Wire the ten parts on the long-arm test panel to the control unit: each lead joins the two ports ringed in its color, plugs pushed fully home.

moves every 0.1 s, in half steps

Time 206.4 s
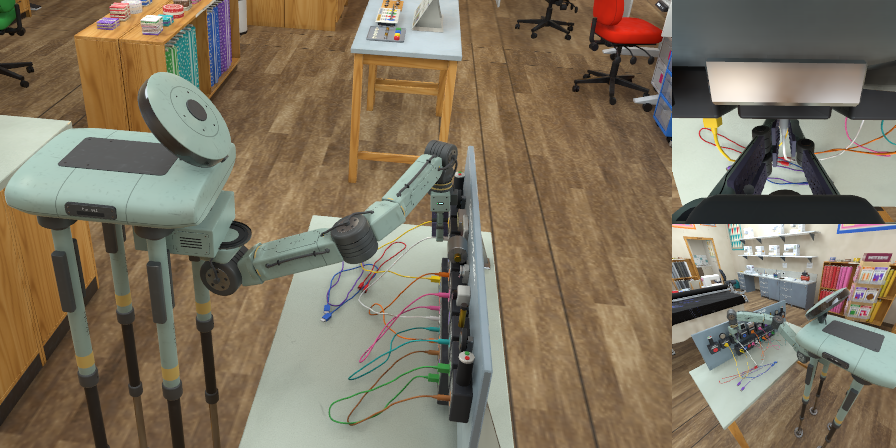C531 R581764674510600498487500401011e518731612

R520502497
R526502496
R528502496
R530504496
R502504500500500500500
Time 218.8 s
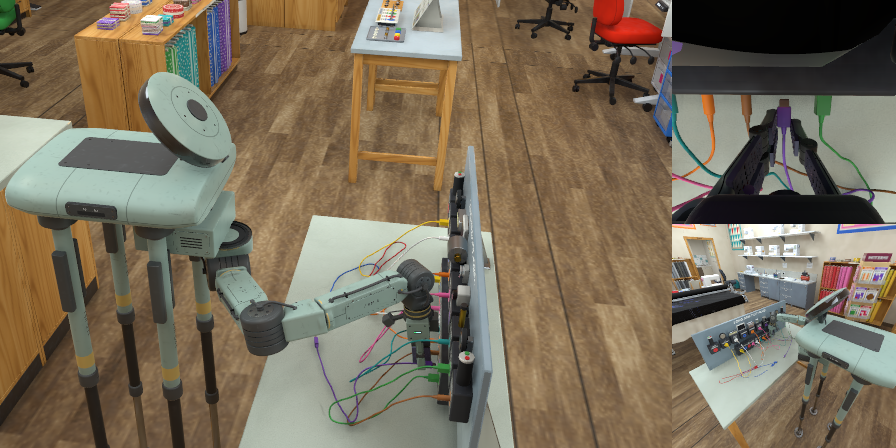C531 R561797580515599498487500401016e468748547

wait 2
R502498500
R506498499
R510498499
R510500499
R510500499
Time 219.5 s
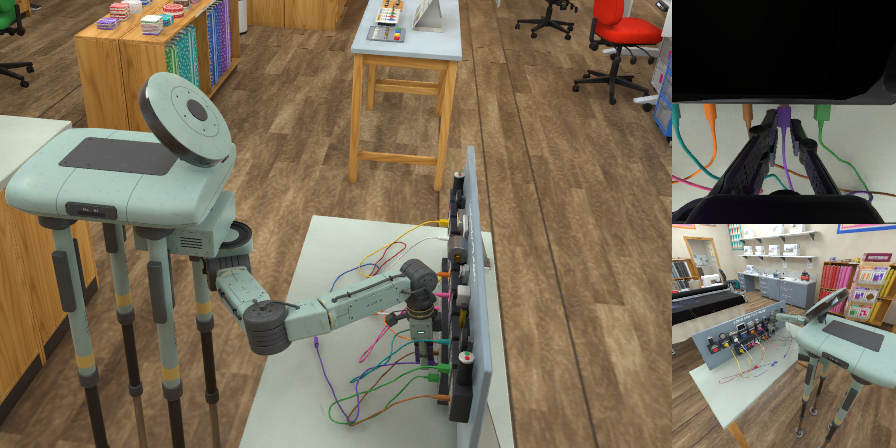C531 R563797580515599498487500401016e470748548

R510500499
R514500498
R516500498500500498500
R518500498
R520500497
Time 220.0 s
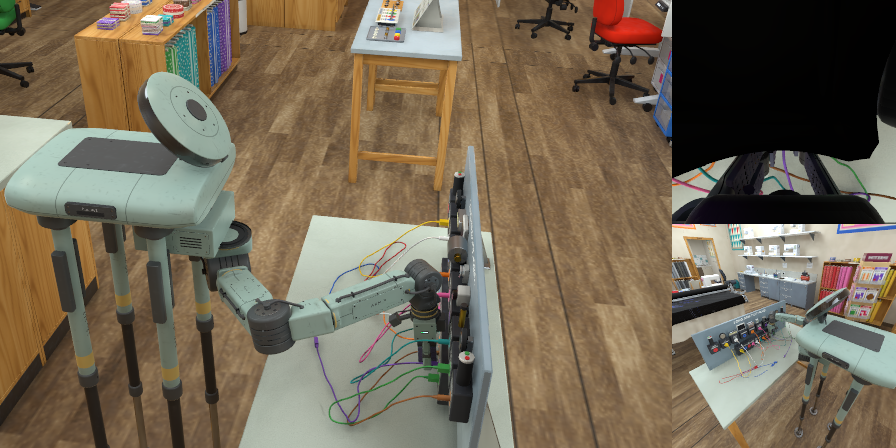C531 R565797579514599498487500401016e472749549

R520500497
R520500497
R526502496
R530502496
R532502496
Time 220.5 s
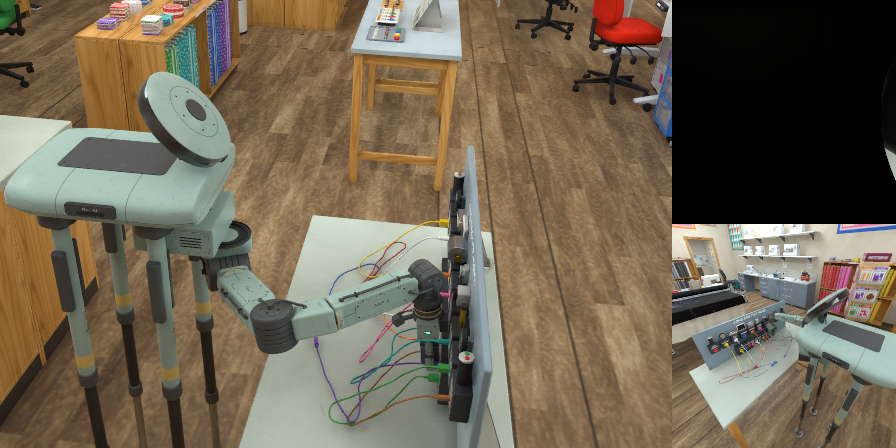C531 R566797579513599498487500401017e474749550

R502502500500500502500
hold
hold
hold
hold
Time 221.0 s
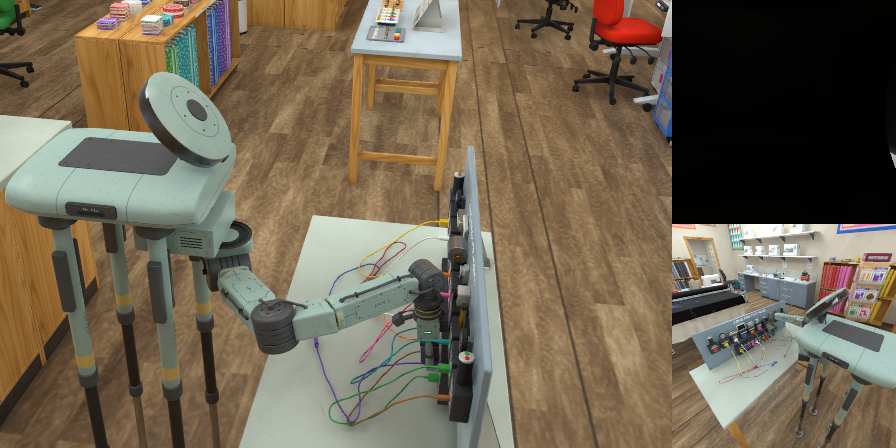C531 R566797579513599498487500401016e474749549

hold
R502502500
R500502500
R498502500
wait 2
R498502500500500502513
hold
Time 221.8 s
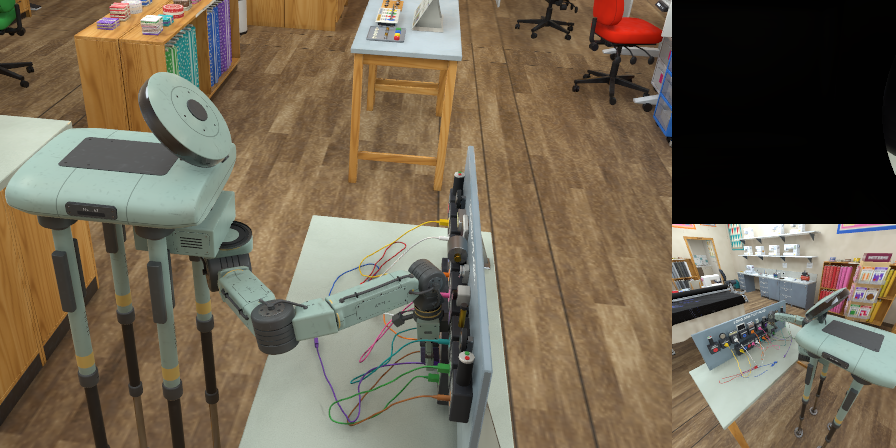C531 R566797579513599498487500401016e474749549

hold
hold
hold
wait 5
R500502500
hold
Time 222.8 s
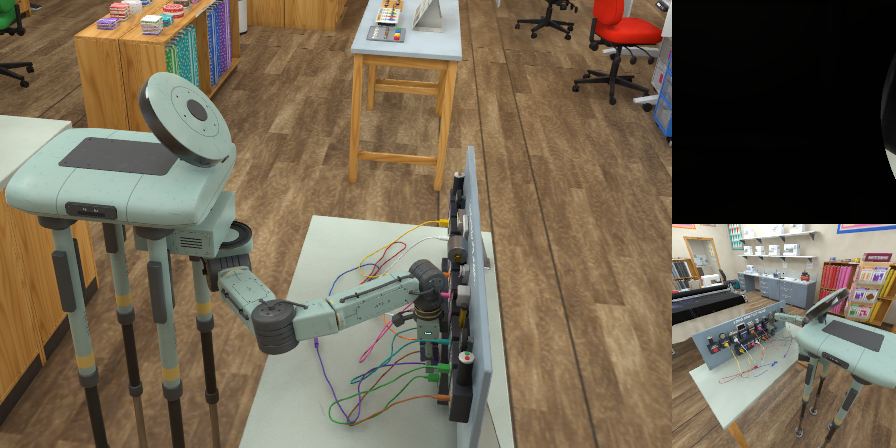C531 R566797579512599498487500401029e474749550

hold
hold
R476480501
R450458505e458476488
R429432510e441464486
